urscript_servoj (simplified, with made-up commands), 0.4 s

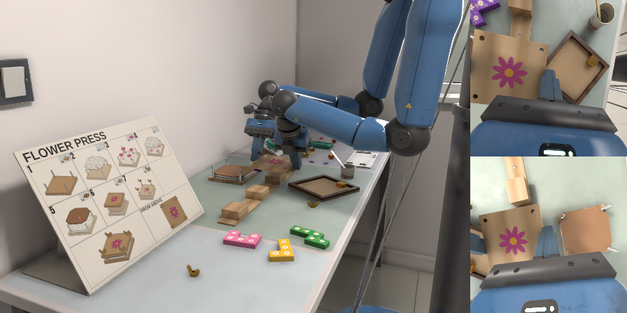R joints -7 4 101 25 -92 118, 490 -68 82, 15 44 -88, 96 -29 1, 0. L joints -25 -2 107 28 -100 105, 356 -29 80, -14 -45 -88, -96 29 1, 0. Torso joints 749. Base. Camera 300 1164 443, 19 -94 -27, -98 -20 -2
right: servoj([-0.1275, 0.0742, 1.7555, 0.4360, -1.6007, 2.0554])
right: rq_move(255)
left: servoj([-0.4391, -0.0361, 1.8721, 0.4928, -1.7457, 1.8295])
left: rq_move(255)
set_torso([0.749])
set_base([0.000, 0.000, 0.0000])

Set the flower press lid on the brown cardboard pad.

right: servoj([-0.0944, 0.1450, 1.6684, 0.4475, -1.6059, 2.0205])
left: servoj([-0.4316, 0.0430, 1.7926, 0.4975, -1.7363, 1.8277])
set_base([0.000, 0.000, -0.0001])
